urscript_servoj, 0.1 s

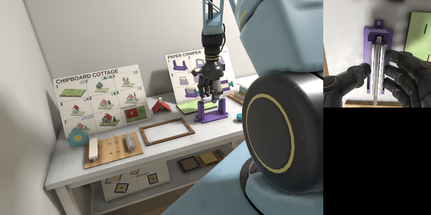R joints 35 42 -12 100 12 39 -30, 549 -475 112, 0 -1 -100, 91 -40 0, 21, tips 0 -22 175, 30 22 178, 0 22 178, -30 22 178. Torso joints 534. Camera 26 262 513, 70 -56 -44, -66 -74 -10
servoj([0.6156, 0.7261, -0.2072, 1.7526, 0.2073, 0.6827, -0.5166])
rq_move(220)
set_thumb([0.000, -0.022, 0.175])
set_index([0.030, 0.022, 0.178])
set_middle([0.000, 0.022, 0.178])
set_ring([-0.030, 0.022, 0.178])
set_torso([0.534])

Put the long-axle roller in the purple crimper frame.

servoj([0.6179, 0.7310, -0.2051, 1.7557, 0.2087, 0.6741, -0.5186])
rq_move(245)
set_thumb([0.000, 0.007, 0.161])
set_index([0.030, 0.004, 0.171])
set_middle([0.000, 0.004, 0.172])
set_ring([-0.030, 0.004, 0.172])
